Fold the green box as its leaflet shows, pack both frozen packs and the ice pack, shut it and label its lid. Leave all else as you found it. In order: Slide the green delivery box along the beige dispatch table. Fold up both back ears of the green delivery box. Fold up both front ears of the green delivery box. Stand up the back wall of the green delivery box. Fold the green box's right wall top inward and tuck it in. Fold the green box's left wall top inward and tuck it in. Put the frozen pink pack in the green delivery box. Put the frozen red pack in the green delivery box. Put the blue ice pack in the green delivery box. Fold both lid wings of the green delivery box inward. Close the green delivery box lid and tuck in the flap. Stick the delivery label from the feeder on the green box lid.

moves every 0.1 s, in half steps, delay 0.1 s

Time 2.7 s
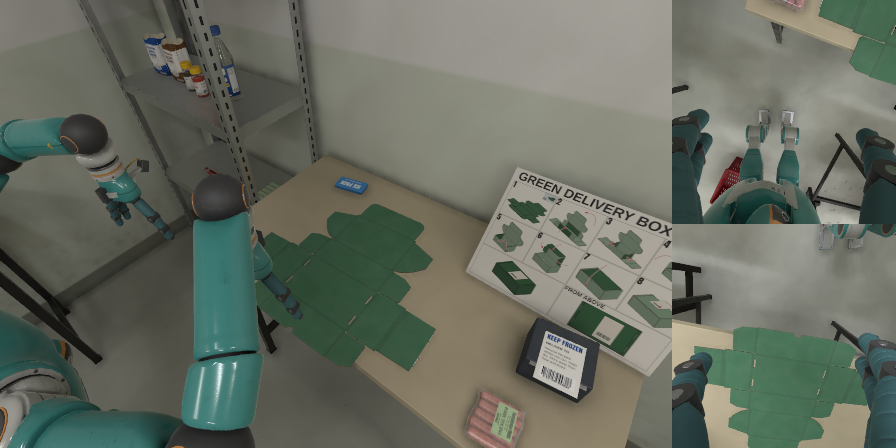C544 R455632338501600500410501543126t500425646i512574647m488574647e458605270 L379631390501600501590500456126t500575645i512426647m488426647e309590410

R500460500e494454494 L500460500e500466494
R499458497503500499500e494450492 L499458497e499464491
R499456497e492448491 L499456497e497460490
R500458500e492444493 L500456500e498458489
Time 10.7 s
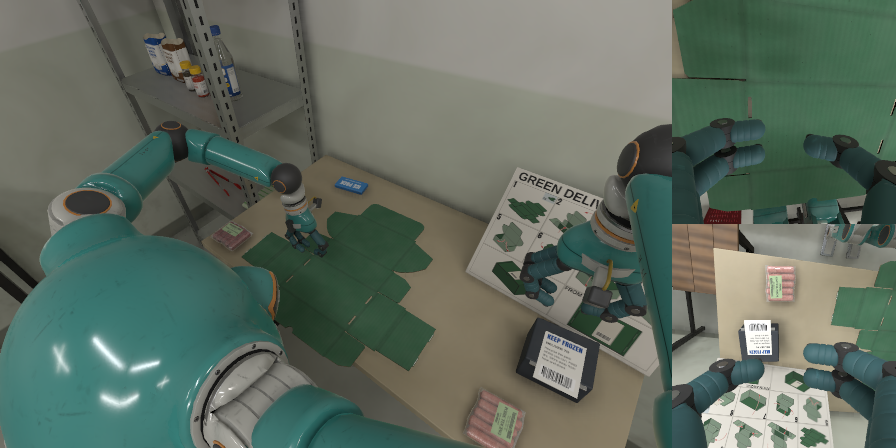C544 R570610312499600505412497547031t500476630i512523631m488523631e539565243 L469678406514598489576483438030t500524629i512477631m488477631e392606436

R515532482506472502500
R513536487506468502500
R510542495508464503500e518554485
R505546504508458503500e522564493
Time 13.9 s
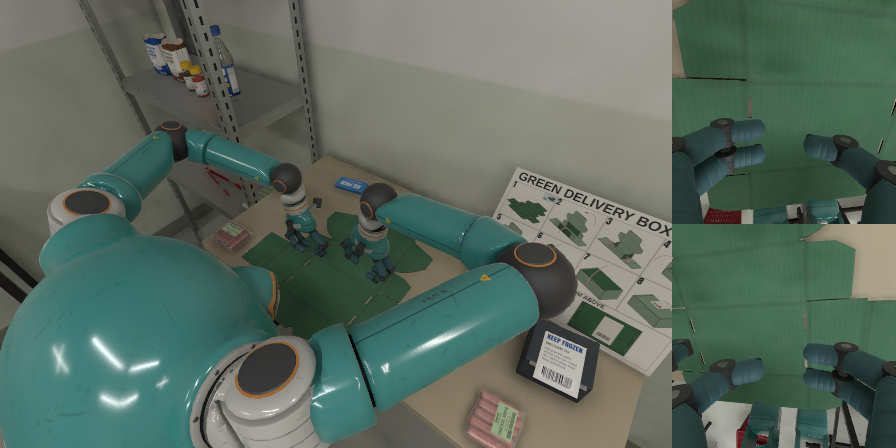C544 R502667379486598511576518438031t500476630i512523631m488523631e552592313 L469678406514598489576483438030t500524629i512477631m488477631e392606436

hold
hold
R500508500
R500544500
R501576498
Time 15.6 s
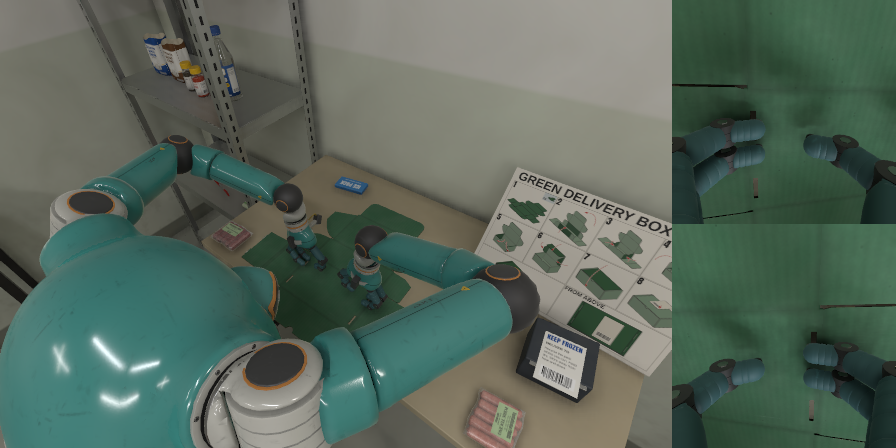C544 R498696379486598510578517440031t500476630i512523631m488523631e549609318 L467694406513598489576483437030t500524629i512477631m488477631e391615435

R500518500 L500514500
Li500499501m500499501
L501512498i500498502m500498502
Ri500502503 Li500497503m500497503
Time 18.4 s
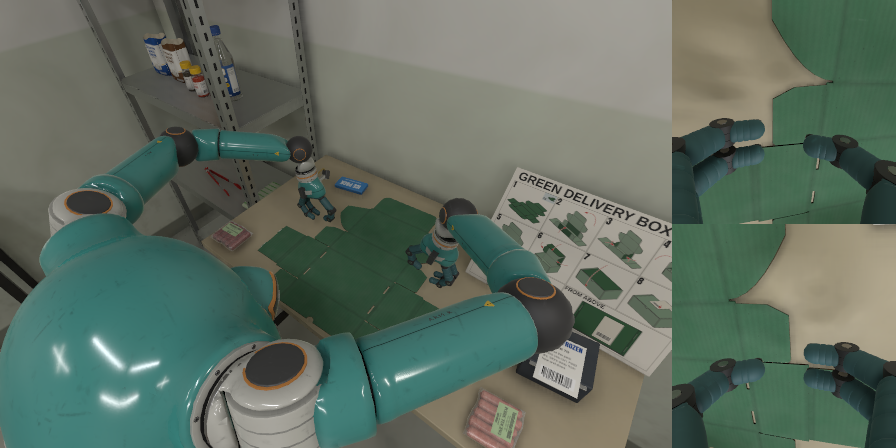C544 R542685387484598513577521440031t500476630i512524631m488523631e554604308 L474683443516598487575479438030t500524629i512477631m488477630e393609435

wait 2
R498504499 L499504497
hold
L500504500
hold
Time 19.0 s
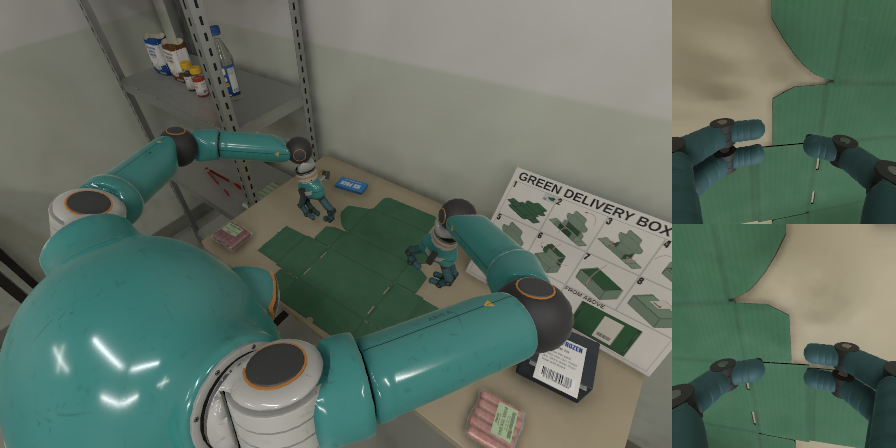C544 R541685387484598512577520440031t500476630i512524631m488523631e554604308 L474684443516598487576479438030t500524629i512477631m488477630e393610435

L500502500
R497522501 L497520497
R490556505500498500500 L492556491500498500500
R488568504500496500500e490532518 L491568489
R492548504 L496548494500498500500
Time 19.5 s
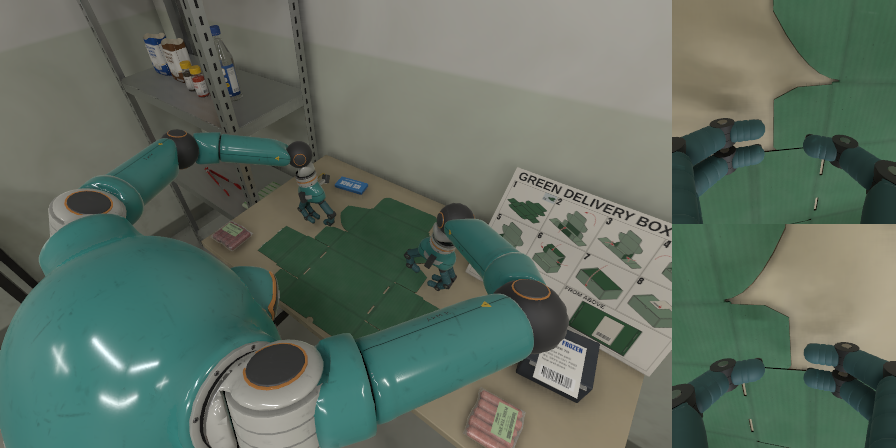C544 R540690387484598512577520440031t500476630i512524631m488523631e553607310 L474689442516598487576479438030t500524629i512477631m488477630e393612435

R497528501 L501526498
R498524499 L501524498
R500518500 L501520498
Li500499501
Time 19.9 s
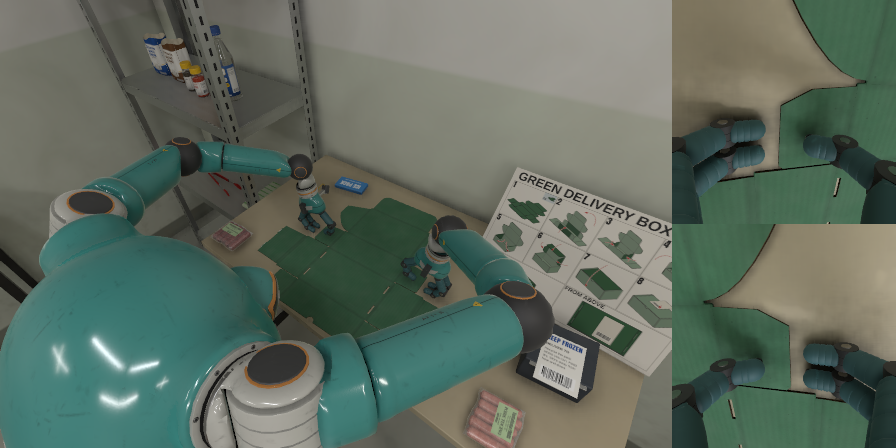C544 R539698388484598513578521441030t500476630i512523630m488523630e551610312 L473696442516598488577479439029t500524629i512478630m488477629e394616434

R497516501 Lm500499502
Ri500501502 Li500497503m500498503
Ri500502503m500502503 Lm500498504
R492512506m500503504 L509514492i500497504
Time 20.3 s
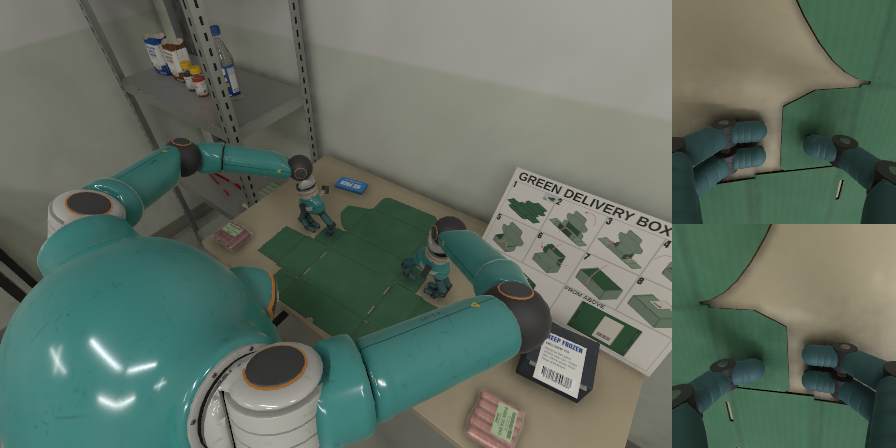C544 R540698388485598512578520441029t500476630i512522628m488521628e551611312 L473697442516598488577480439028t500524629i512479628m488478628e394616434

R483510513501500503500i500502504 L518510485i500496504m500497505
R477510518i500502504m500503504 L524510481i500496504
R478510516 L521512482i500497504m500498504
R479512512i500502503m500502504 L516512484m500498504
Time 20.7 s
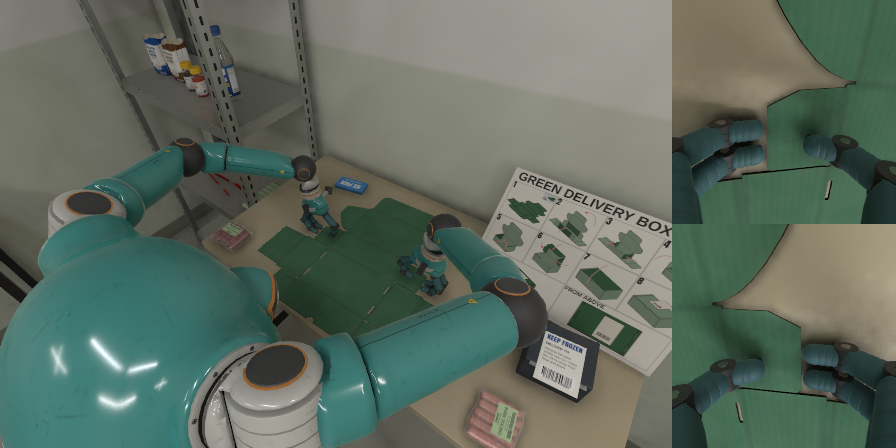C544 R537698390485598512578520441030t500476630i512523630m488523630e551611314 L476696440516598488577481439030t500524629i512476630m488477630e396616434

R482512509 L513512486
R484510509 L513510487
R487506506i500498502 L510506489i500501502m500502502
R487500506m500497502 L508500490i500503501m500503502
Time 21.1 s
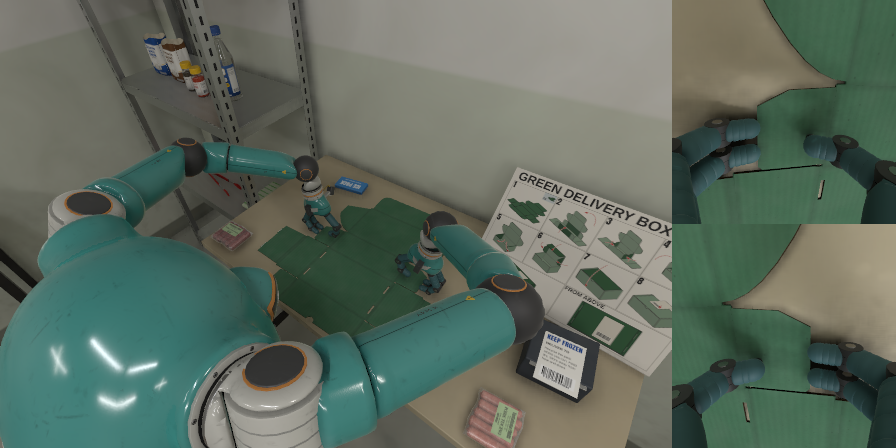C544 R536697391485598512578519440034t500476629i512527632m488527631e550611315 L477695439515598489577481439034t500524629i512473632m488473632e398616433

R487494506i500496501 L508494490i500504500m500504501
R487486506i500494500m500495501 L510486489i500506500m500506500
R485478508i500493498m500493499 L513478487i500507499m500507499
R483470511i500491497m500491498 L517470487i500509497m500509497
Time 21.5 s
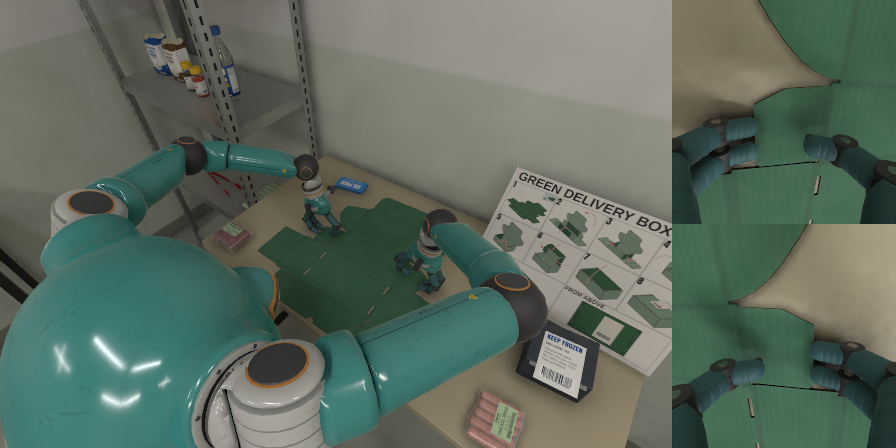C544 R535695391485598512578519440037t500476629i512529634m488529635e551610315 L477694438515598488577481439036t500524629i512471634m488471634e397615434

R475468517i500489495m500490496 L521468482i500510496m500510496
R467468523i500488495m500488495 L530468474i500511495m500512495
R458470530i500487494m500487495 L538470469i500512495m500513495
R450478534i500486494m500486495 L544478462i500513495m500514495
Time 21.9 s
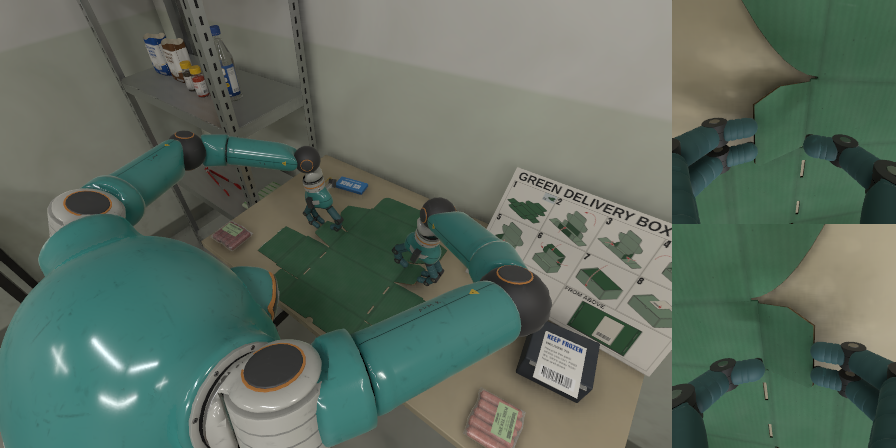C544 R533687393486598512578519440036t500476630i512529632m488529632e551606315 L479686437515598489577481439036t500524629i512471633m488471633e398612434

R447494537i500487495m500487496 L550492460i500513496m500513496
R456510531502500507500i500492499m500492500 L544508462493502496500m500509499
R464514524505500510500i500499503m500499504 L533516471492500493500i500501502m500502502
R473516518509500511500i500504505m500504506 L525516477489500488500i500496505m500496505
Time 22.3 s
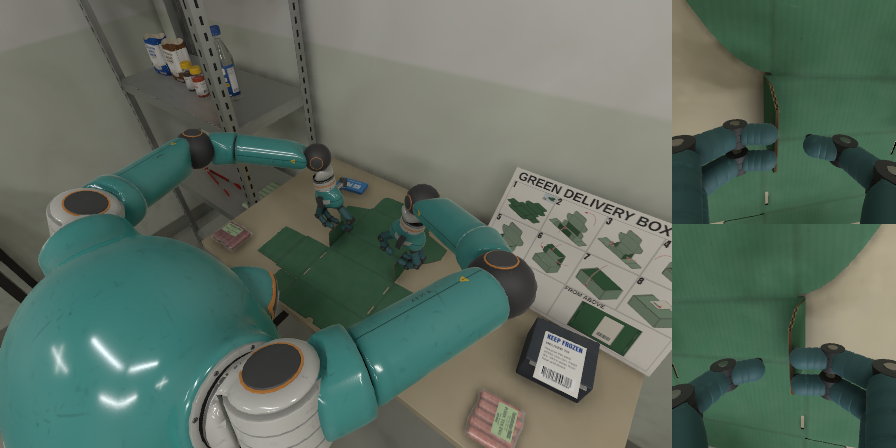C544 R524684400482598514577522441019t500476630i512512624m488512624e548604321 L488682429518597486576478439019t500524629i512488624m488488624e404610433

R475512519514500515500i500508504m500507505 L526514479487500483500i500493505m500493505
R474508521515500518500i500508503m500507504 L525510481486500480500i500493503m500494504
R475520519514500520500m500506502 L524520479485500482500i500493502m500494503
R477526518514500520500i500504501m500505501 L521528482485500482500m500495502
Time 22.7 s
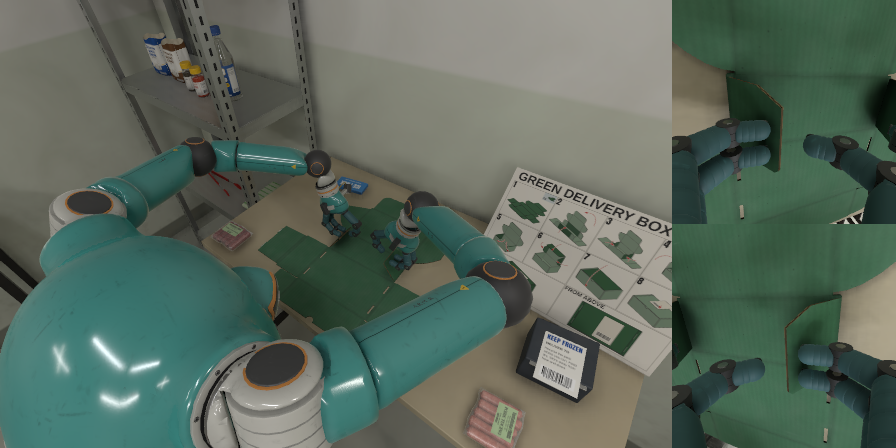C544 R518686404471593522574536444027t500476630i512520630m488520631e548609320 L494685425529593477573463442026t500524629i512480630m488481630e404616432

R483530513514500520500 L518530485486500480500i500498500m500495501
R486528510513500517500m500503500 L512528489487500483500m500496501
R491526508511500517500 L509526492488500485500
R494520504509500511500m500502500 L506520494491500489500
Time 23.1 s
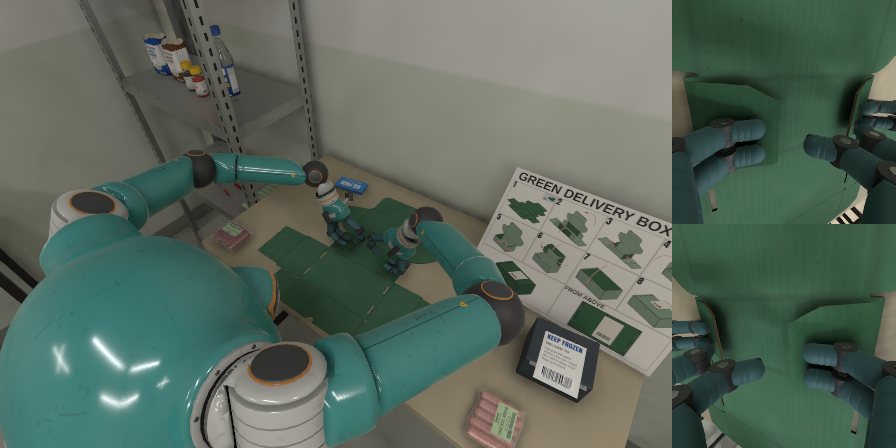C544 R514692407459586531568551448031t500476629i512523631m488524631e547618318 L498690422540586468567448446030t500524629i512477630m488476631e402623431

R498512499504500506500 Lm500499500
L501514496497500497500
Rm500501501
Rm500501501 Lm500500501
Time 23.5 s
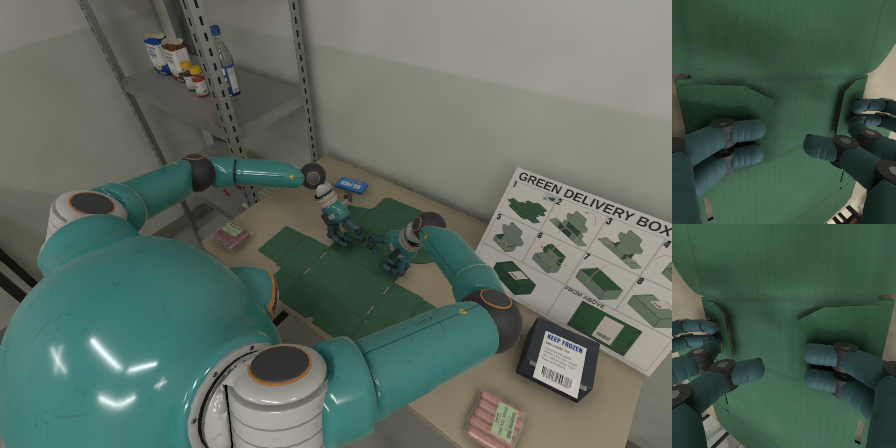C544 R514692407456584533567555450030t500476630i512523630m488524630e547621316 L498690422543583466565445448030t500524629i512478630m488476630e401626430

R508494490496500494500t500492500i500510500m500510501 L497506501501500503500t500495500i500504500m500504500
R526462473487500483500i500511500m500511501 L489494509507500511500
R529436457482500473500m500511500 L480480514512500515500i500504501m500504501
R513436443477502467500i500502500m500504500 L479472518516500516500t500497501i500504501m500504501
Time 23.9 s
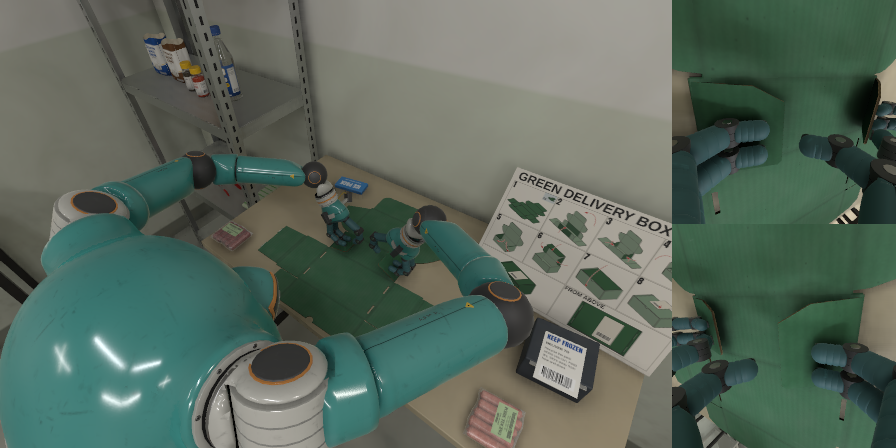C544 R518687403464589528571545446045t500469630i512531630m488532631e549616316 L497690423539587469568451446022t500520629i512481630m488480630e401624431

R479460436479502463500m500499500e507418504 L479480518516500516500t500498500i500504500m500505500
R442476440485502463500m500497500 L482488517516500514500t500497500i500505500m500505500e508464507
R419498453488502466500i500499500 L483492518518500515500t500497500i500505500m500505500
R409520469491502470500 L485494520521498513500t500496500i500505500m500505500
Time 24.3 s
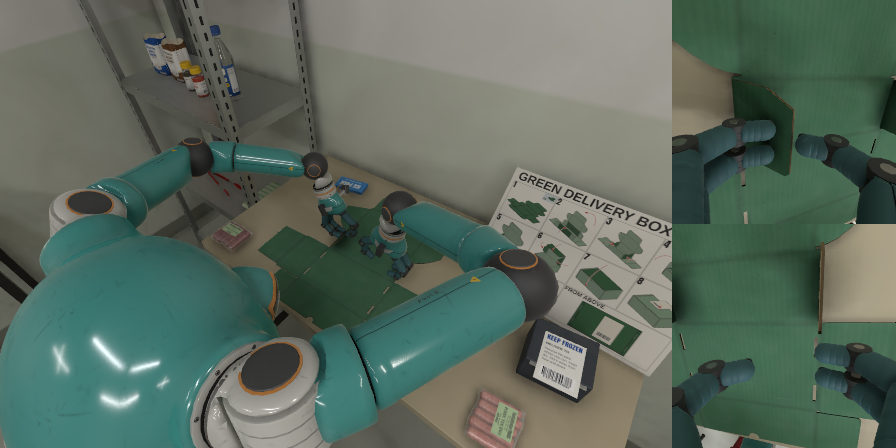C544 R512679390490598516579518441047t500468629i512532630m488532631e551599316 L492686427529594481573466441014t500517630i512486631m488485631e402616433

R413544487496502473500 L485498518521498513500t500496500i500505500m500505500
R423562508499502478500 L487500519521500513500t500496500i500505500m500505500
R445568513498502487500 L492502516520500511500t500496500i500505500m500505500
R470562507500502494500 L495506515520498511500t500496500i500501500m500505500
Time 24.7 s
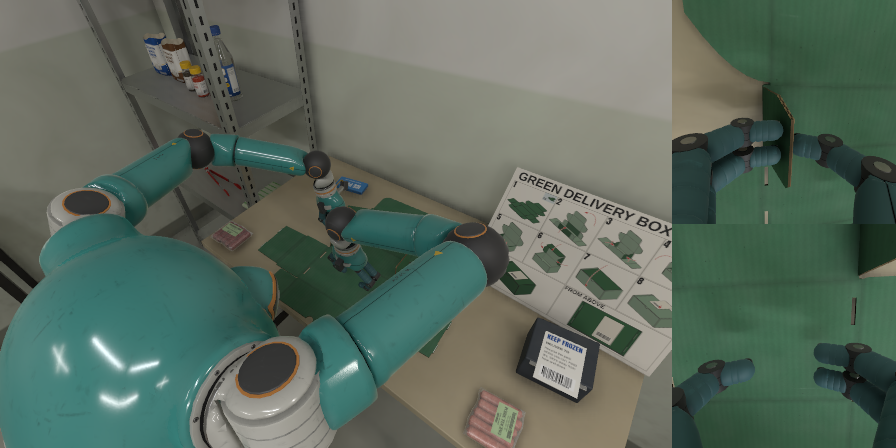C544 R495689389509599514580501440047t500468629i512531630m488532631e541601331 L489685432519598496576483437004t500513630i512491631m488491631e404611433

R490552503 L499508516521496512500t500498498i500502499m500502499
R498548499500500500500 L501510515522496510500t500493494i500506496m500505496
R500534500 L501508511516498508500t500488490i500510493m500509493
R498528499m500499503 L499506508t500488491i500510493m500510493
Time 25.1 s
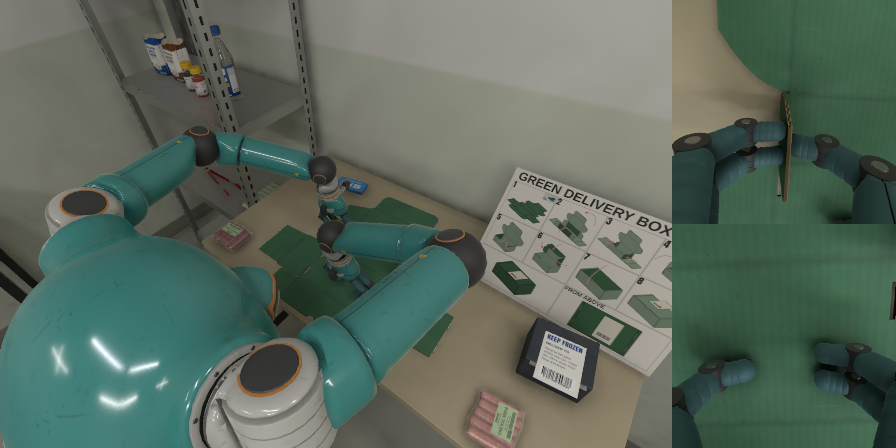C544 R493698389511598514580500439047t500468629i512531630m488532627e537608336 L488686435512599512578498438000t500510628i512494629m488494629e409608432

L503504505502500501500t500488492i500511494m500511494
Rm500498505 Lt500488493
Rt500499503m500498507
L501500503501500498500t500491495i500509495m500509496
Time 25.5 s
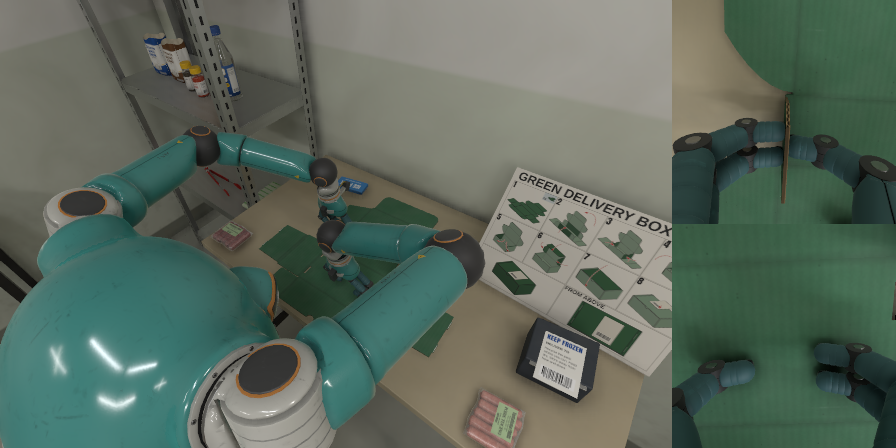C544 R493698389511598513580499439047t500468628i512531630m488533627e536608336 L488686435511598514578500438000t500509627i512494629m488494629e410608432

Rm500497508 L499492497503500497500t500493496i500508496m500507497
Rt500499503 L494484492506500494500t500494498i500506497m500506498
Rm500497508 L489476483510500491500t500495498m500505498
Rt500499503m500497508 L482476477512500489500i500505498
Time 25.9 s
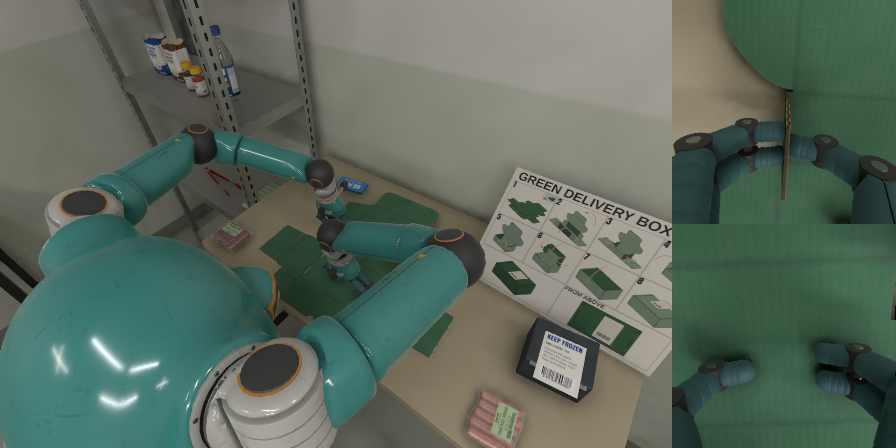C544 R493698389511599513580499439047t500468628i512531630m488532627e536608336 L487685434514597518578500438000t500510629i512494630m488494630e408607433

Rt500499504m500497509 L478478471512500489500t500496497m500504497
L474486466512500489500i500504497
L469494460515500488500t500494497i500506497m500505497
Rm500498508 L467502459515500488500
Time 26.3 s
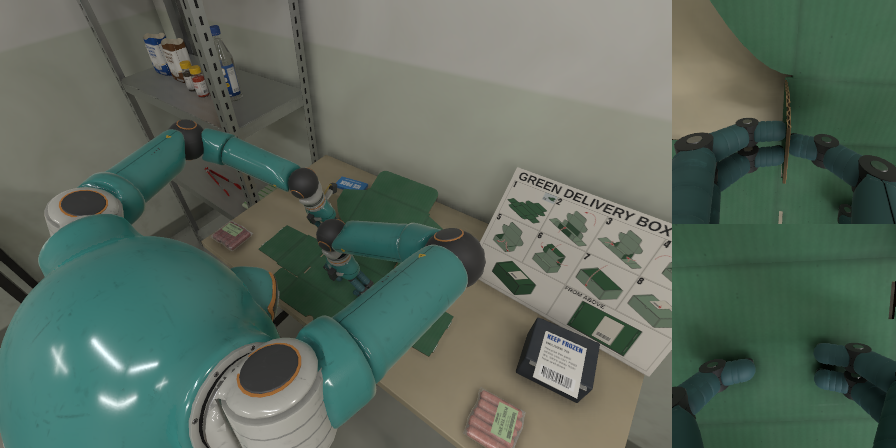C544 R492697389511599513580499440046t500468630i512531630m488532629e536608336 L482681428522593528578500438000t500510630i512494630m488494630e402605435

Rm500498508 L469512462514502490500i500505498m500504498
Rt500499502 L470520463514502490500
Rm500498508 L472526465514500490500
L475530468514500490500
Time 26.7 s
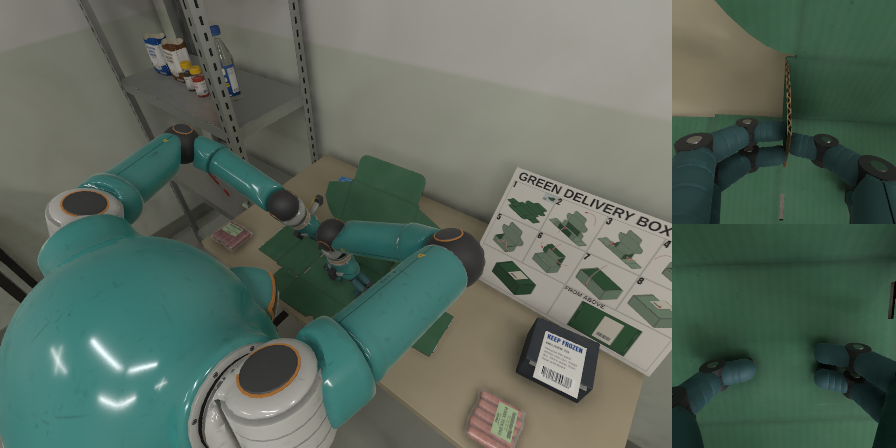C544 R492697389511599513580498440046t500468630i512531630m488532630e536608336 L476682420531587538578500438000t500510630i512494630m488495630e397608435

L478532471514500490500t500495497
L481530476511500491500
L485528482509502492500e502526494
Rt500499501m500498508 L491520489506502496500e503516497
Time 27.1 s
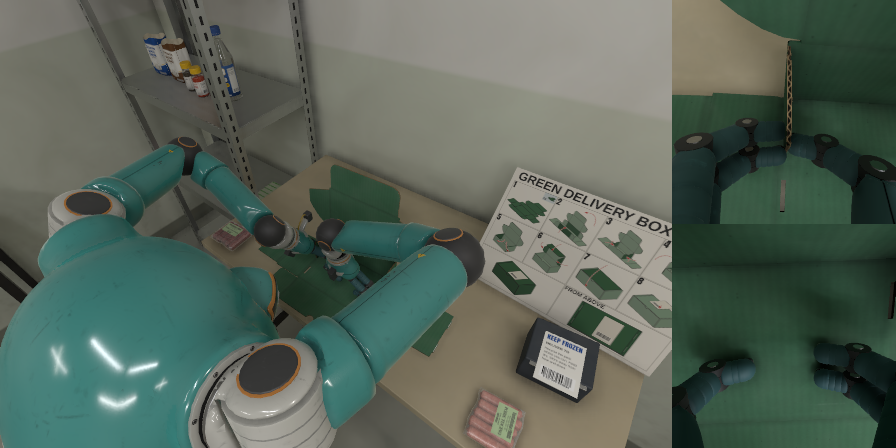C544 R492697389512599512580498440046t500468630i512531630m488532630e536608336 L472687415537580547578499438000t500510630i512494630m488495630e396615434

hold
L503498505496500505500
Rt500499501 L510486514490500509500
Rm500499508 L520474528485500514500
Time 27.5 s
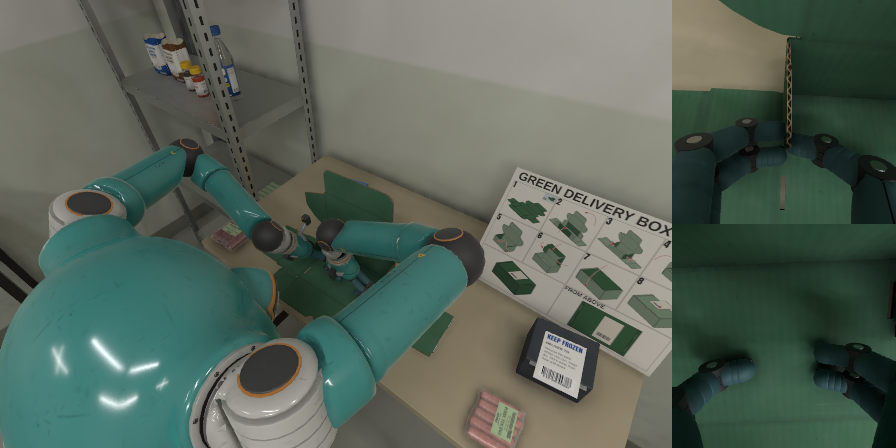C544 R493697389512599512580498440047t500468630i512531630m488531630e536608336 L471688415537580546578499438000t500510630i512494630m488495630e396616434

Rm500499509 L528472537482500515500
Rm500500509 L532474543482500515500
L533480545480500514500
L528488535485500512500
